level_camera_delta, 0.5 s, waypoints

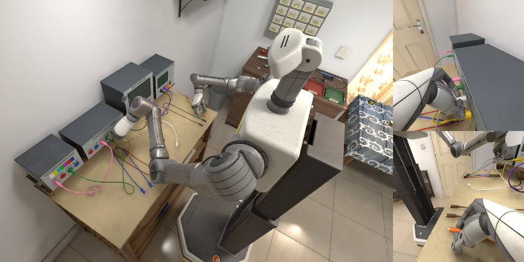R 177 990 992, 52 78 -35, -58 1 -82, 1, tips 18 38 122, 19 63 124, 7 47 80, -11 43 71. L -313 866 666, -41 88 23, 40 -5 91, 0, tips 18 -41 123, 19 -63 123, 7 -48 68, -11 -47 60. Base. Camera 1744, 10 76 64, 99 -13 0

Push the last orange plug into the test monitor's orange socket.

R494479498502508500499t501511496i502489494m500500496r500500497 L507488495500504500511t499509499i499492500m500501506r500503507 B501500500
